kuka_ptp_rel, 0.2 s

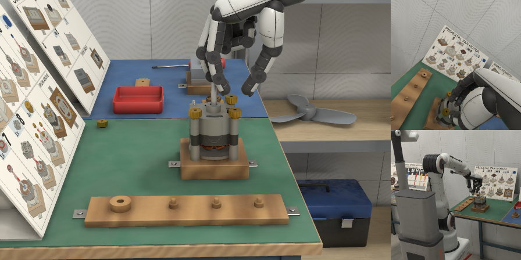R joints -6 -13 124 -35 33 29, 579 22 165, 12 -2 -99, 97 -22 12, 18, tips 17 45 176, 34 82 177, 8 87 178, -14 61 80, -31 59 73. Torso joints 398. Camera 729 882 450, -9 -92 -39, -100 10 0

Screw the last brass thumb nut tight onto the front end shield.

PTP_REL {A1 0.69, A2 0.83, A3 -5.49, A4 -0.34, A5 6.07, A6 -2.67}
GRIP(37.0)
SET_thumb({thumb_x 2.8, thumb_y -3.4, thumb_z 1.0})
SET_index({index_x 0.0, index_y 5.5, index_z 0.8})
SET_middle({middle_x 1.0, middle_y 4.8, middle_z -0.1})
SET_ring({ring_x 0.1, ring_y -1.6, ring_z 6.7})
SET_little({little_x 0.1, little_y -2.5, little_z 2.6})
